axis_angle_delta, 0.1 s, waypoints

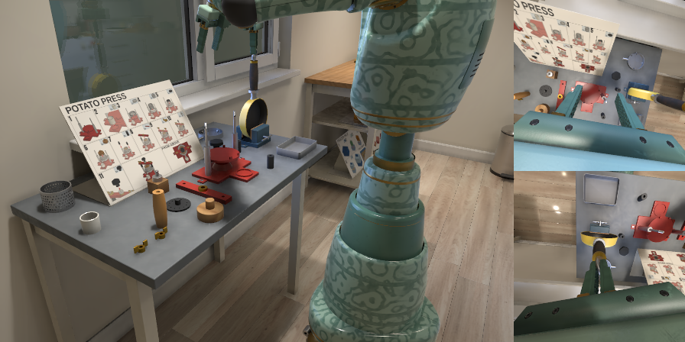R 551 -30 1114, 0 0 -100, -32 95 1, 5. L 549 231 1155, 34 0 -94, -2 -100 0, 60. Base. Camera -235 1191 1312, 48 -77 -42, -84 -53 1

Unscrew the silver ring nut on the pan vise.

right position: 0.0 -0.1 -0.1; rotation: 0.01 -0.02 1.00 27.5; gripper: 0.0
left position: -0.1 0.0 0.1; rotation: 0.01 -0.06 -1.00 0.2
base: 0.0 0.0 0.0
